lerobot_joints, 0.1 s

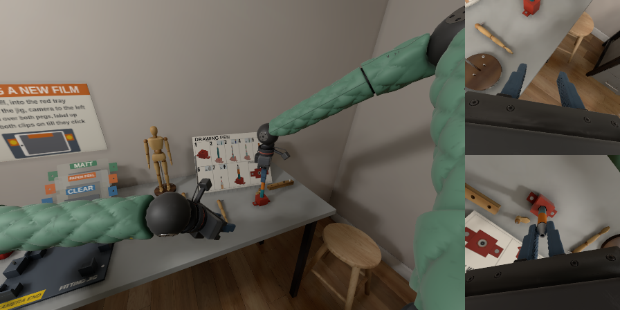R joints -30 135 10 113 121 -54 162, 684 -450 139, 0 1 -100, -72 69 0, 15. L joints 87 26 -88 136 -128 58 51, 504 -182 157, 28 -69 -67, -93 -37 0, 51. Torso joints 541. Camera 145 -42 554, 82 -39 -41, -42 -91 0
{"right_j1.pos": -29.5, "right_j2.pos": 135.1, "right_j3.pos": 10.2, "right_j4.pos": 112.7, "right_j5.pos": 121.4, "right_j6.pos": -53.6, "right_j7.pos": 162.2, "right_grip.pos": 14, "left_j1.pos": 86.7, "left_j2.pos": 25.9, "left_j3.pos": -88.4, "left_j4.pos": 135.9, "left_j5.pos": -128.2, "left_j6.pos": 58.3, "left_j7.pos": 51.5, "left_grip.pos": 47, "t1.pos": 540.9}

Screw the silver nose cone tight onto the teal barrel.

{"right_j1.pos": -29.5, "right_j2.pos": 135.7, "right_j3.pos": 9.8, "right_j4.pos": 112.6, "right_j5.pos": 121.7, "right_j6.pos": -53.5, "right_j7.pos": 164.5, "right_grip.pos": 0, "left_j1.pos": 86.7, "left_j2.pos": 25.8, "left_j3.pos": -88.4, "left_j4.pos": 135.8, "left_j5.pos": -128.2, "left_j6.pos": 58.4, "left_j7.pos": 51.5, "left_grip.pos": 47, "t1.pos": 540.8}
